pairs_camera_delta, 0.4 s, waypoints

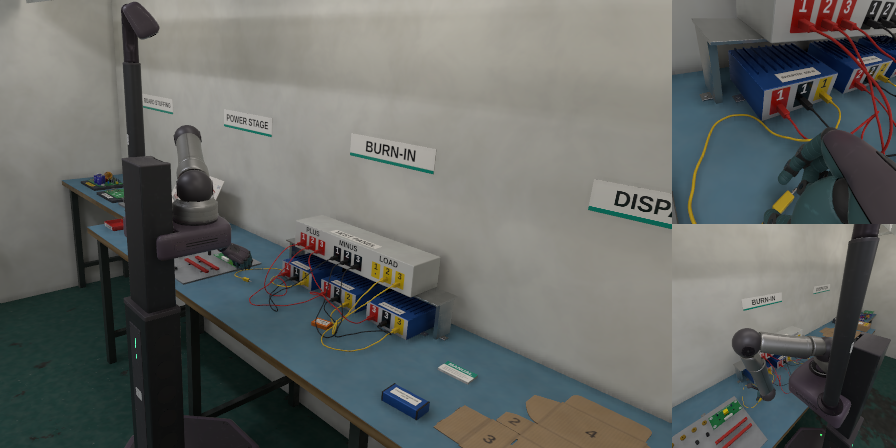R -380 174 2171, 1 72 69, 99 9 -11, 15, tips 15 26 124, 15 68 125, 6 44 74, -10 40 66, -22 39 59. Base. Camera 887, 5 -95 -29

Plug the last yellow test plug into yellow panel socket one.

position x=-7 y=+1 z=+2 rotation rx=+0.0 ry=+30.9 rz=+8.7 grip=-1 thumb thumb_x=+0 thumb_y=+0 thumb_z=+0 index index_x=+0 index_y=+0 index_z=+0 middle middle_x=+0 middle_y=+0 middle_z=+0 ring ring_x=+0 ring_y=+0 ring_z=-1 little little_x=+0 little_y=+0 little_z=+0 | base forward=+0 left=+0 turn_left=+0.0
